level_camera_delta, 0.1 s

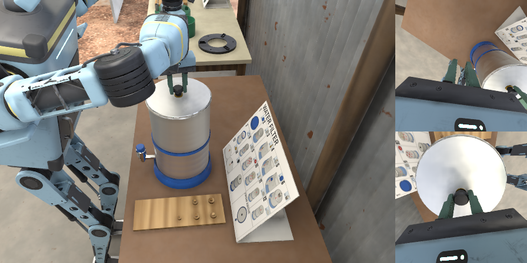R -69 575 794, 0 100 0, -97 0 -23, 32. L -91 530 1039, 0 100 0, 47 0 -88, 20. Base. Camera 962, -1 69 72, 100 1 0

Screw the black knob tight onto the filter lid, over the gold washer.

R500503500500500500515 L500500500 B500500500
